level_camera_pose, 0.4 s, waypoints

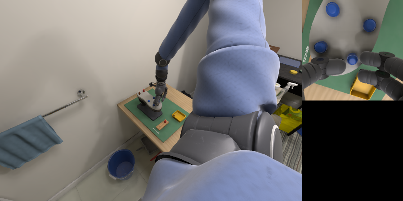R 65 685 687, 0 100 1, 48 0 87, 18, tips 0 -21 158, 15 20 160, -15 19 160. Base. Head -50 44. Camera 848, 0 70 72, 100 0 0
R516671422500600501548500587018t500500500i500500500m500500500 B500500500 E500500

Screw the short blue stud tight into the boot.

R516671422500600501549500587010t500505500i500495499m500496500
